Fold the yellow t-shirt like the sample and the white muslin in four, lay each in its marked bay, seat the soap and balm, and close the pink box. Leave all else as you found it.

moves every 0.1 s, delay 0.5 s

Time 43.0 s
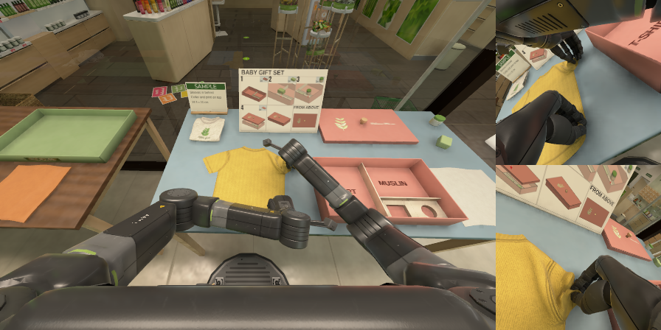C553 R545649365500600500554500584000t513537624i518550625m504550625r487549622l472550609e580614283 L529649308501600500499500400000t515460625i522448626m503449625r487451622l472449609e451608297 E500552

Ri500500501 Li500498500m500498501r500499499
Ri500496501m500502501
Rt500507500i500498501m499502501r500499500l500499500
R499502499t501513498i499496500m499498501
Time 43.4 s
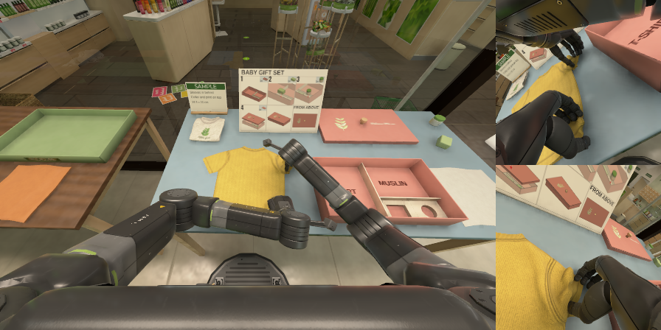C553 R545650365500600500554500584044t515517624i521576625m504577625r487575622l472577610e580614283 L529649308500600500499500400041t515483624i521426625m504427625r487424623l472424610e451608297 E500552

Rt501519496i499493499m500496500 L499502500
R500503500t501514497m500495500r500498500l500499500 L499503500
Rt500505499i500497500m500496500r500497500l500497500 Lm499501500
Rt500498501r500496500l500496500 L500504499
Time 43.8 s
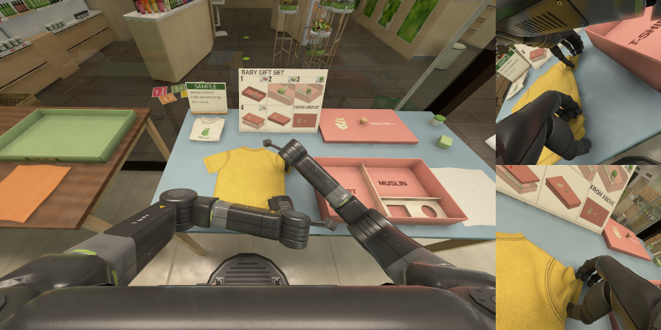C553 R545650365500600500554500584048t515517624i521578625m505582624r487577621l472579609e580614283 L529649308500600500499500400047t515484624i521423625m504422625r487422621l473420609e451608297 E500552

R499502499t499495502m500498501
Rt499495502i500501500r500497500l500498500 L499503499
R499503499t500496501l500498500
Rt500497501r500498500l500498500
